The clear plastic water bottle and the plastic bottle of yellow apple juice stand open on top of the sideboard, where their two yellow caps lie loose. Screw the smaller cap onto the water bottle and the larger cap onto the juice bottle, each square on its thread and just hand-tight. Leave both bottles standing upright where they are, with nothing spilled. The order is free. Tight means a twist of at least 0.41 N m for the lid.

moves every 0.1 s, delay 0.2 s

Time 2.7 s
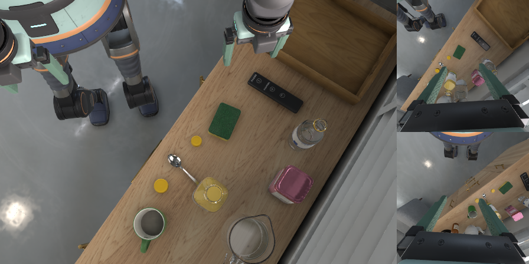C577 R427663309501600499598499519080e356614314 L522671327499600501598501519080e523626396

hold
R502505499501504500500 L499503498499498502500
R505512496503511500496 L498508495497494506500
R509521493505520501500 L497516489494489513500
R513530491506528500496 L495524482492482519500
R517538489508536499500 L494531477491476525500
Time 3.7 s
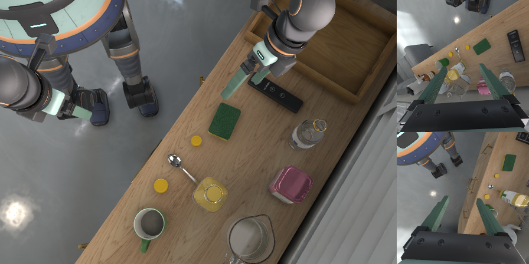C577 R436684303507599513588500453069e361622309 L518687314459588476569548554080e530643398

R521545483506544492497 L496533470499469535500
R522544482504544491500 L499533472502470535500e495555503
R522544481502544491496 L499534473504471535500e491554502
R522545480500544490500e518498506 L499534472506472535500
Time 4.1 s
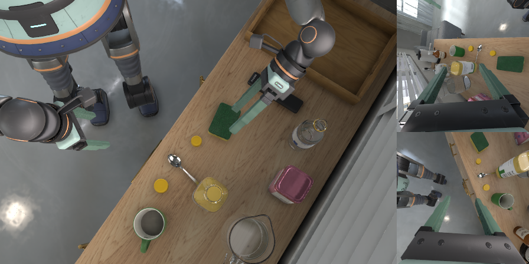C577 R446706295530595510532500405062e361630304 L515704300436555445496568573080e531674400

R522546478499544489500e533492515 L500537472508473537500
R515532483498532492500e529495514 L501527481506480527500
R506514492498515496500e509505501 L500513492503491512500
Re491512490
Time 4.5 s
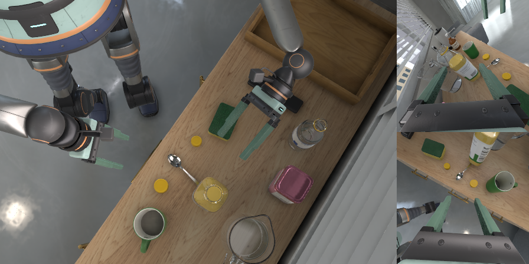C577 R454723287543590491478500402058e368630307 L514717289438531428443546568080e527689399

R499500499e487517487 L499499500
R500501500500500501500e486521486
R500500500e486524486 L501500500500500500500
Re486526487
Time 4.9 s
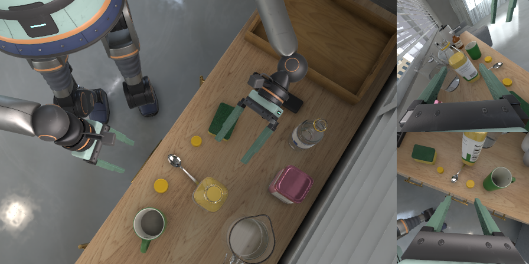C577 R455725287544589487471500404058e366637303 L514718288440529426438542567080e526692399

Re488528489
Re487531490
Re490532492
R503510496499506499497e497533495 L499505497501497505500
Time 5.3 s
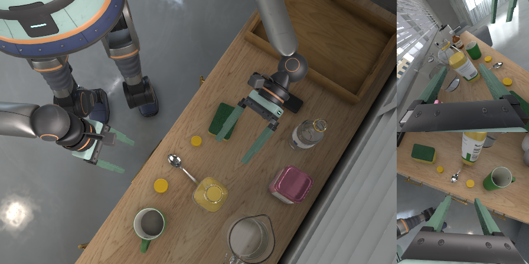C577 R455725286543589487471500404058e362646299 L514719288440529426438542567080e526692399

R512531485498520496500e514529501 L499518489505489517500
R520546479497528494500 L500528483508483526500
R522547479497522495500 L501528484508484525500e484526494
R519538484498513497500e526528511 L500519488506489518500e484520494
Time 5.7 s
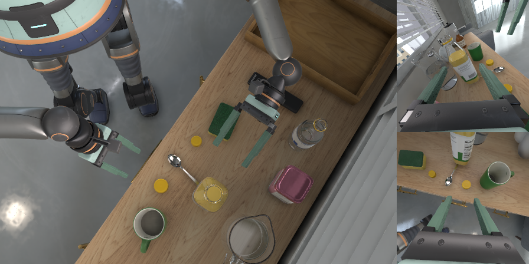C577 R458734282543587477453500412055e362660297 L514724284443524421426527561080e525696399

R513529489 L498514492504493512500
R509520493 L500509495503495507500
R505509496499500499500
hold
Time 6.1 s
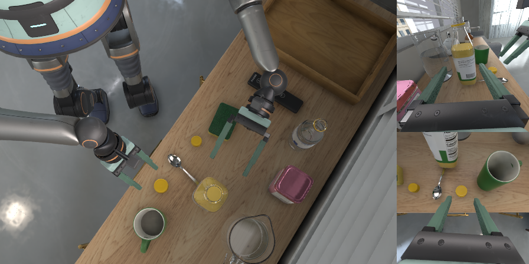C577 R466749276542585468439500421055e373672301 L513731279451517415414501550080e519706397

hold
hold
R503503499 L495500493
R505507498 L489500486
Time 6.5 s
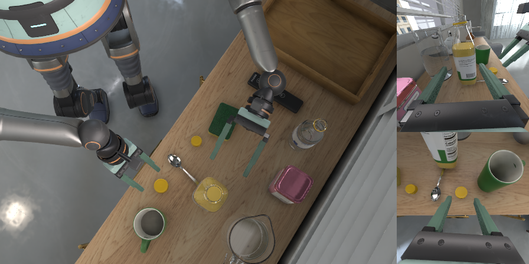C577 R466750275542585468439500421055e374674302 L513732279451518414413500549080e518706397

R507511497 L485500479
R509513496 L484500476
R509514496 L486500476
R508514496 L488500478
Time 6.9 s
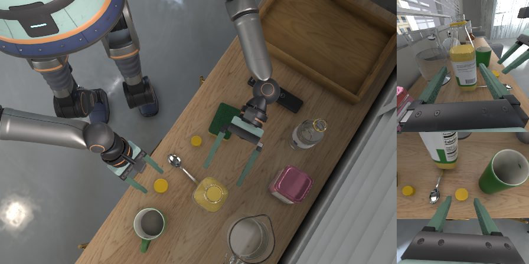C577 R469754274542585468439500421055e377676304 L508731272451518414413500549080e518707393

R507513496 L489500480
R506511497 L490500481
R504508497 L491501483500499501500
R503506498 L492501486
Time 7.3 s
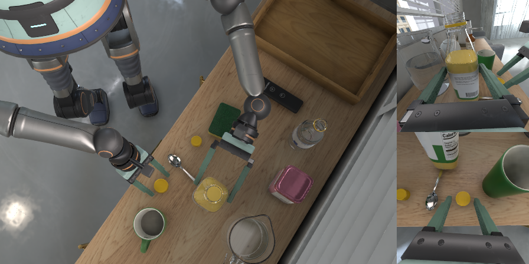C577 R472760272542585468439500421055e382681308 L502731262451518415413500550080e516709384

L496500493500500500500
R501501500 L499500498
L500500500
R500500500500500500494 L500500500500500500494
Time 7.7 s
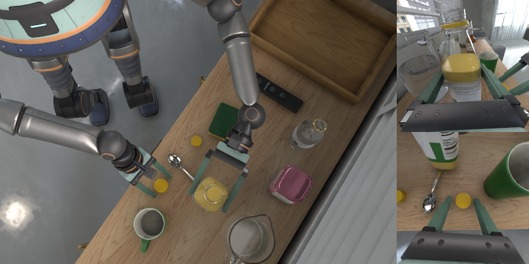C577 R473762272542585468439500421055e384684310 L500732258451517414413500549080e514711379

hold
L501499500500500500494
R500500499500500500494
L501500500500500500494
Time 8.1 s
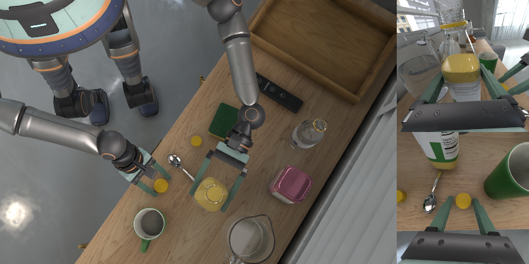C577 R473762272542585468439500421049e385684310 L499732258451517414413500549075e514711379

R500500500500500500494
L500500500500500499494
R500500500500500500494
hold
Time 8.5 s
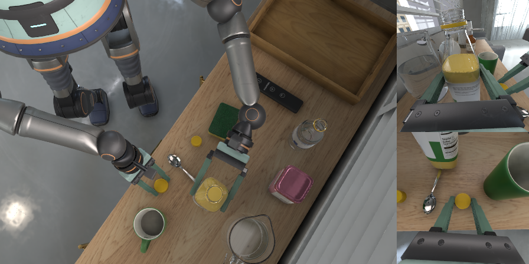C577 R473762272542585468439500421040e385684310 L500732258451517415413499550073e514711379

L501500500500500500504
hold
hold
hold
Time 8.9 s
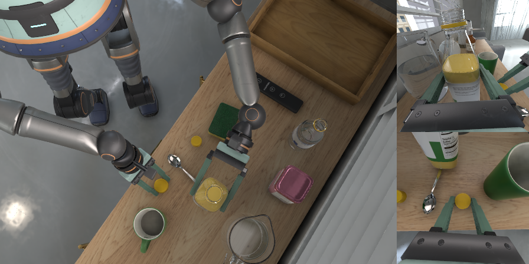C577 R473762272542585468439500421040e385684310 L500732258451517415413499550072e514711379

hold
R499491501 L498492501
R497481503 L496483503
R493470504 L492472504498500500504
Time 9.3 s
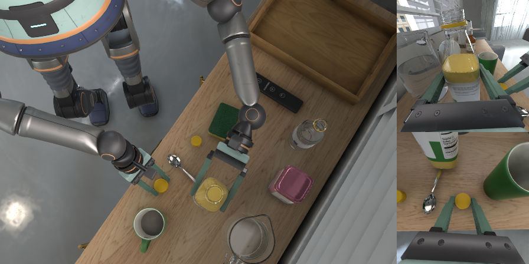C577 R473762272542585468439500421040e385684310 L499731258451518415413499550071e514711379

R489461505500499500500 L487467505
R483455505 L480473506499499500500
R477451505501498501500 L474480507
R472452505501496501500e465465484 L466489509500499500504
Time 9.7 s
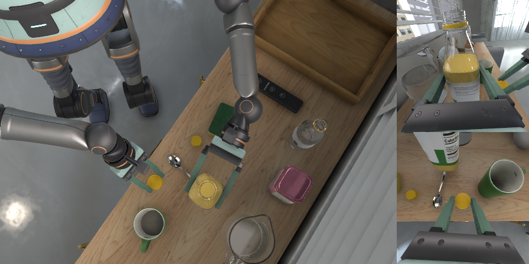C577 R468744273543584467440500420040e375671302 L494720260452518414413500549070e519705384

R470454505500496500500e463465488 L461493509500498501500e505493505
R475467504500497500500 L466497508499498501500e508488501
R482475503501498500500 L474497506
R486481502501498500500 L482497504
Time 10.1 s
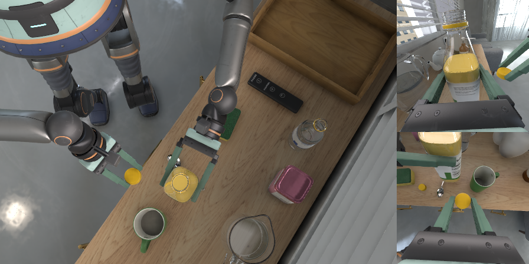C577 R458727275544584469443500418040e364660297 L480718264454518413411500546069e521702387

R487482502500498500500 L480497504500500500500
R486480502500498500500 L478496504499499500500
R483478502500498501500 L477497505499498500500
R482476503500498500500 L477498505500497500500
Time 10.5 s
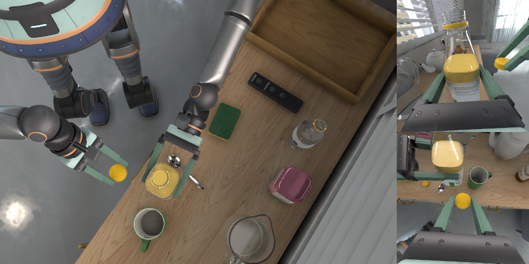C577 R451718276545585471446500416040e355654296 L471718266455517412411500545069e526694384

R482474503500498500500 L475498504
R477469503501497500500 L467497503500498500500
R472461504501496500500 L458497503500497500500e492502472
R467457505500496500500 L452498503500496500500e487508467
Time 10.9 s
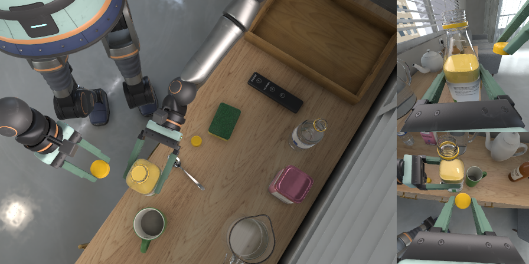C577 R443707277545585473448500414040e346648296 L460718268458517411409500542069e528685377

R466456505500496500500 L452498502500496500500e481515465
R466461504500495501500 L456499500500496501500e478517467
R467470503501495501500 L463498498500497501500e477516471
R471482502501495500500 L471498498500497500500e480513477
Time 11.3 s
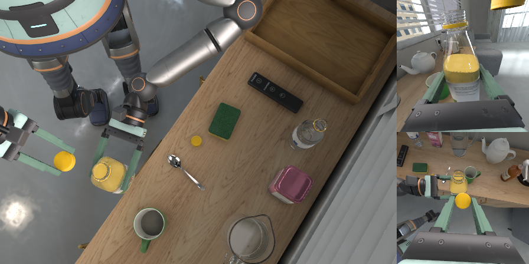C577 R429688279547584475454500411040e331641300 L439718269464518409407500537069e522689363

R477493501500496500500 L479498499e483509483
R486499500500497500500 L487498499499499500500e489506490
R495501500 L495499500e496503497
Le499500499
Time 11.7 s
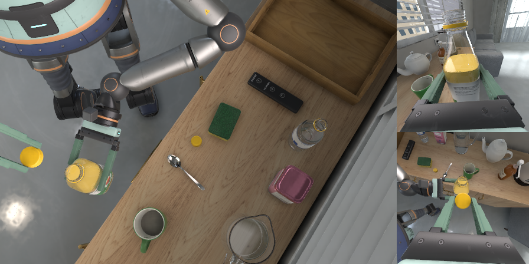C577 R417682279549585479460500409040e319640304 L428718268467518407406500533069e513695353

hold
hold
hold
R508502498500500500490
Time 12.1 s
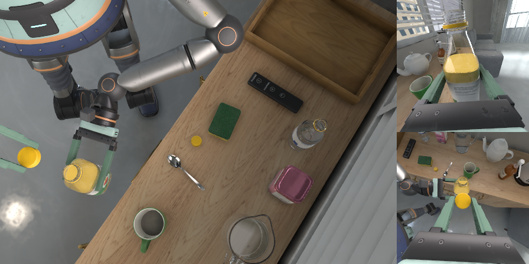C577 R416682279549585479460500408040e317641304 L427718268468518407406500533069e512696352

R516504495
R523507492
R528509490
R528509490
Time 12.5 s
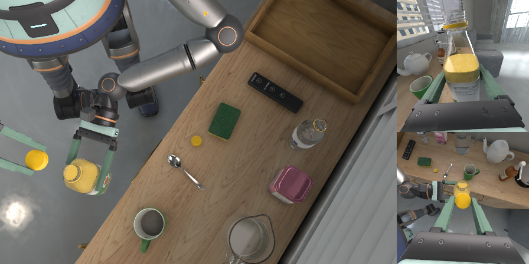C577 R421683277549585479460500408039e321641303 L427718268468518407406500533069e512696352

R524507492
R516507495
R508507497e508499499
R503507499
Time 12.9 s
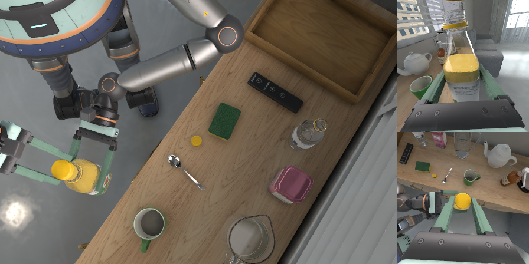C577 R433688273548585479460500408039e333642299 L427718268468518407406500533069e512696352

R501506500
R500507501
R499506500
hold
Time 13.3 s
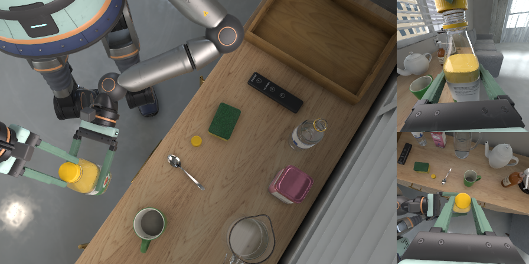C577 R434690273549585479460500408039e334642299 L427718268467518407406500533069e512696352

hold
R500500501
hold
hold
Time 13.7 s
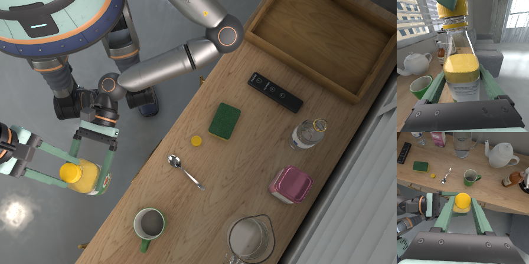C577 R434692273549585479460500408039e334643298 L427718268468518407406500533069e512696352

hold
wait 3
R500501501
R500502501500501500515
hold
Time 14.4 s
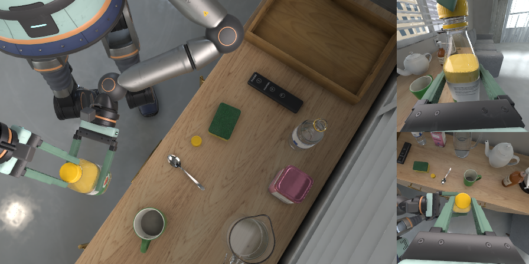C577 R434692273549585479460500408039e334643298 L427718268468518407406500533069e512696352

hold
hold
R500500501500498501500
R500500502501490502500
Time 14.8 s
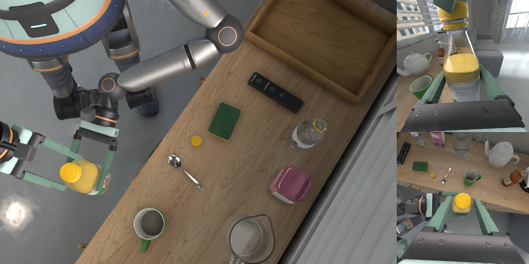C577 R434692273549585479459500409054e334643298 L427718268468518407406500533069e512696352

R501501503502480505500
R501501504501469508500
R500500505501459510500
R499500505499454511500
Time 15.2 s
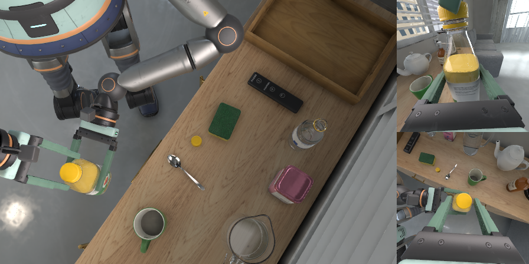C577 R434693274546589494487500401054e338646297 L427718268468518407406500533069e512696352

R499500504497452511500
R499500503495451511500
R498500501492452510500
R497500499490451509500
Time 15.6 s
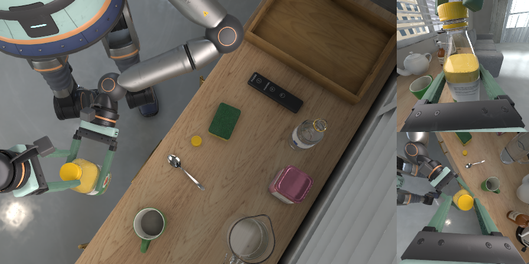C577 R434693275528595515547500412054e351648297 L427718268468517407406500533069e512696352

R498500498489452507500 L500498501
R499500497489455504500
R500500496489458502500
R500500497490466501500
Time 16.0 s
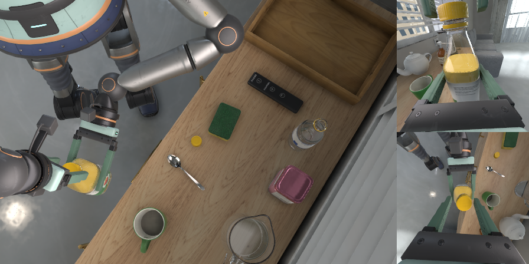C577 R433693274505599512594500465054e367646300 L427718268468518407406500533069e512696352

R501500498493476500460
R500500499496487500460
R500500500499496500460
R500500500500500500460
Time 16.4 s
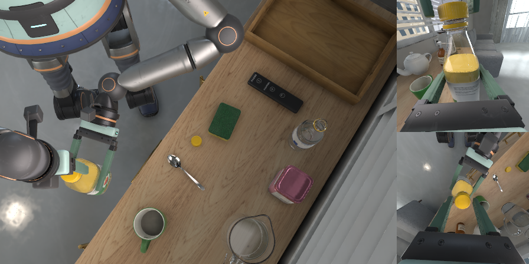C577 R433693273500600500599500510045e368644301 L427718269467518407406500533069e512696352

hold
R500501501
R500502501500501500500
R500502501500505500500
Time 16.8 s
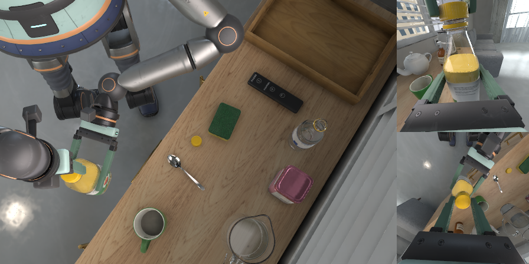C577 R433693273500600500599500511039e368644301 L427718268467518407406500533069e512696352

R500502500500511500500
R500501500500522500500
R500501500500533500500
R500501501500544500500
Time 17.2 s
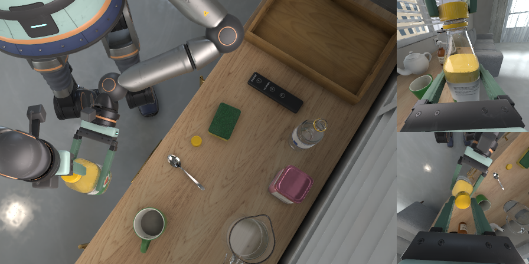C577 R433694273500600500600500499039e368644301 L427718269467518407406500533069e512696352

R500501501500551500500
R500501501500553500500e500495501
R500502501500555500500
R501501501500554500500
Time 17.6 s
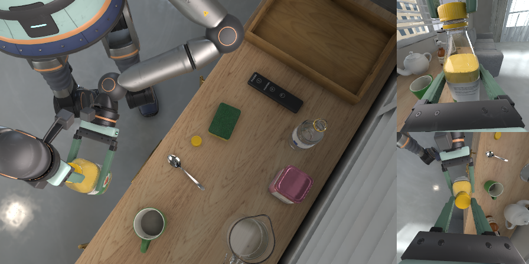C577 R433694273499600500571500429039e368643302 L427718269467518407406501533069e512695352

R501501501500555500500
R501502502500554499500
R500502502500554499500
R500501501500554499500
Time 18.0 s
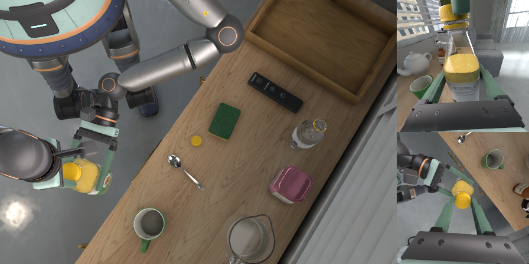C577 R433694273499600499507499400039e369642302 L427718269467518407406501533069e512696352

R501501502500554499500 L500497500500500500504
R502501502500554499500
R502501502500554499500 L499498500
R502501502500555499500
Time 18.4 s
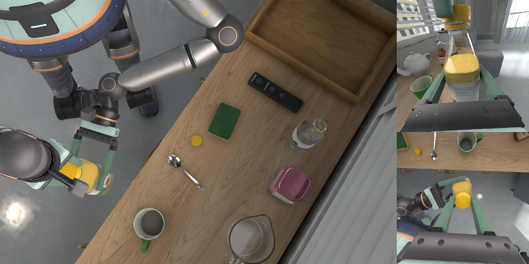C577 R433694273499600499433499426039e368640302 L427718269468517407406501533069e512696352

R502501502500554499500
R502501502500554499500e500493502
R502501502500554499500 L499498500500500500500
R502501502499553499500
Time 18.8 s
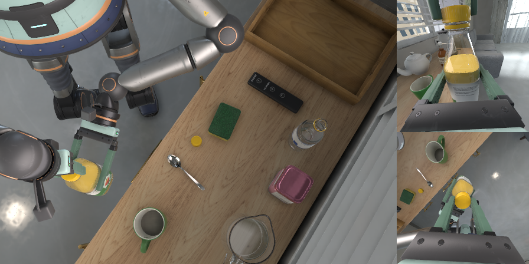C577 R433694273499600500400499499039e368639303 L428718269468517407406500533069e512696352

R502501501499553499500
R502501501500548499500
R502501501500542499500
R502501501499533500500
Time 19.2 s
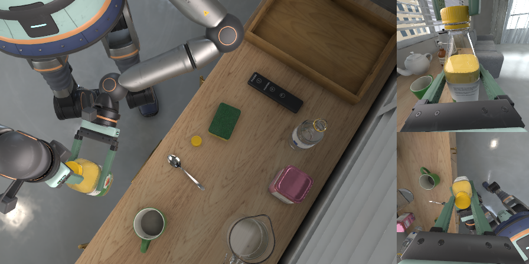C577 R433694273499600500429499570039e368636304 L428718268468516407405500532069e512696352

R502501501499524500500
R502501501499518499500
R502501501500514499500 L498498501
R502501501500511499500
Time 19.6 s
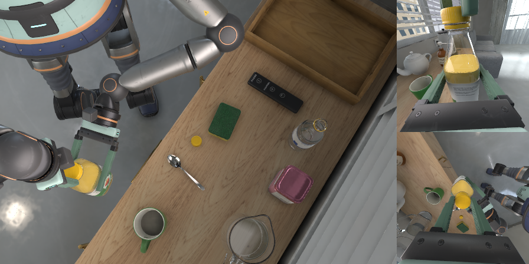C577 R433695273499600500466499594039e369635305 L428718268467516407406499533069e513696352

R503501501499509499500
R503500501499506499500
hold
R502501500500503499500
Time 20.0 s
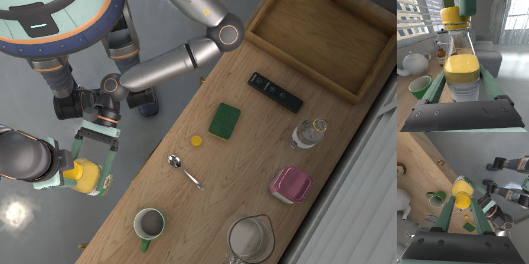C577 R433695273499600500478500598039e369634305 L427718268466516407406499534069e513696353

hold
hold
R503500501500502499520
hold
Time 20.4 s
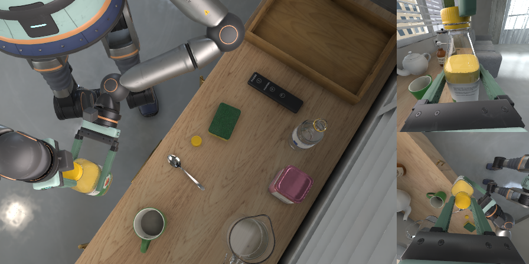C577 R432695273499600501479499598039e369634305 L427718268466517407406499534069e513696353

R501500500
R500500500499501500500
R500499500
R500492501
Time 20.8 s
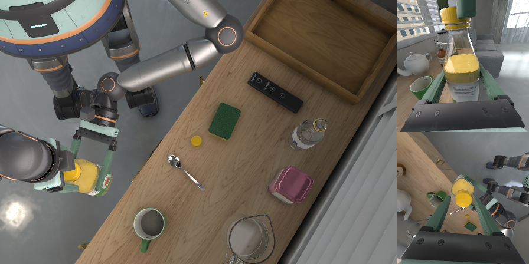C577 R433695273500600501480499598059e369634305 L427718268468517407405500533069e512696352

R500483501
R500475501
R500473501 L502498501
R499476500 L508498500
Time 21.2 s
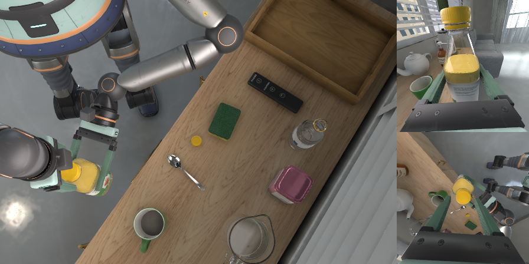C577 R433688273500600500480500598059e370632306 L427718268468517407406500533069e512696352

R499482500 L516498499500501500500
R500490501 L526498497500502500500
L534497496499503500500
L543498496499503500500
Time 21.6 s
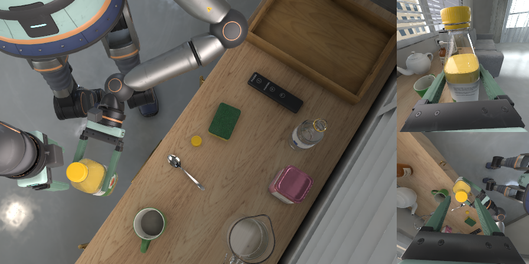C577 R433681273500600500480500598059e371629308 L432718268467518407406500534069e515694354

L547499496500503500500
L550497495499503500500
L550497495499503500500
L541498497500502499500
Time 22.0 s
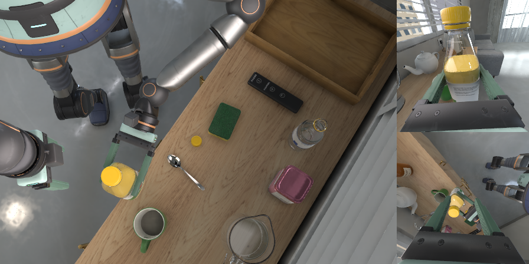C577 R433680273500600500480500598059e371629308 L451718265462517409408500539069e524688366

L529497498499501499500
L521496498499502500500e501504512
L521497498499502501500e498511513
L519496497499502500500e493523515
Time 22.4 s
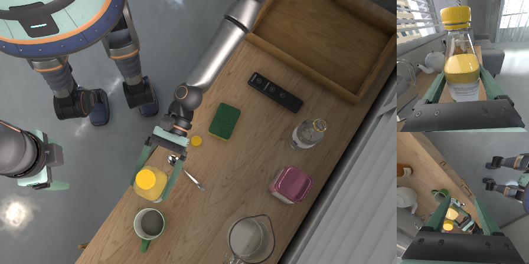C577 R433681273500600500480500598059e371629308 L467718264459517411409500542069e527686376

L518498498e488532516
L519497498
L519496498499499500500
L518495497499500500500
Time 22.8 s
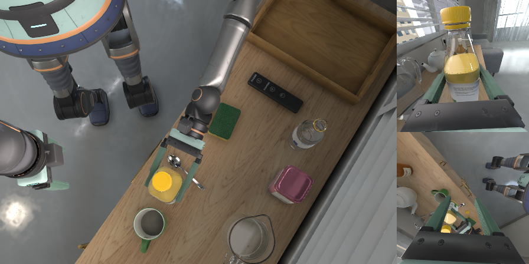C577 R433681273500600500480500598059e371629308 L475719263456518412410500545069e525695383

L516495497499501500500
L518496498
L528496497499501500500
L539498496500503500500
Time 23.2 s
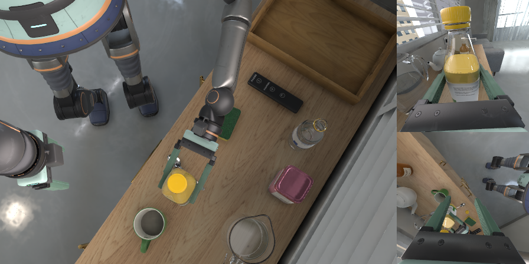C577 R433681273500600500480500598059e371629308 L483718262455518412411500546069e521702386

R500500500 L539501496
L530506496499501500500
L521514495
L515520495
